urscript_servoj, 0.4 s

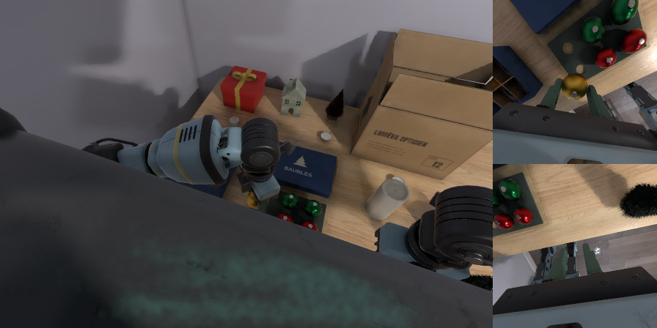R joints 70 50 -82 136 -112 94 -96, 275 -187 949, 0 -1 -100, 0 -100 1, 30. L joints 51 27 -64 111 51 -103 25, 358 102 889, 1 0 -100, -70 -71 0, 47. Torso joints 516. Base. Head 21 54. Camera 82 26 1430, 54 20 -81, 35 -94 0
servoj([1.2206, 0.8747, -1.4289, 2.3776, -1.9522, 1.6341, -1.6729]) # right
rq_move(185) # right
servoj([0.8954, 0.4685, -1.1184, 1.9349, 0.8941, -1.8028, 0.4311]) # left
rq_move(145) # left
set_torso([0.516])
set_base([0.000, 0.000, 0.0000])
set_head([0.3605, 0.9511])

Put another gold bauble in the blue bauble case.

servoj([1.2217, 0.8742, -1.4283, 2.3786, -1.9519, 1.6353, -1.6717]) # right
servoj([0.9009, 0.6326, -1.0496, 1.9466, 0.9702, -1.7555, 0.3012]) # left
rq_move(151) # left
set_head([0.3605, 0.9524])
